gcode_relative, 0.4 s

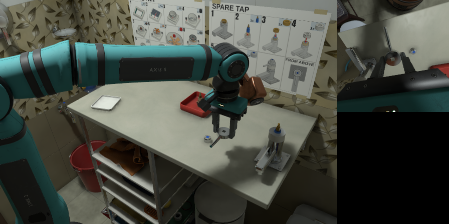R 400 -422 100, 1 0 -100, 31 95 0, 42. Camera -261 -525 629, 76 32 -56, 34 -94 -7

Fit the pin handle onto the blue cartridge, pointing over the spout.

G91 G1 X15.7 Y-82.0 Z42.2 A0.0 B0.0 C0.0 S32.5
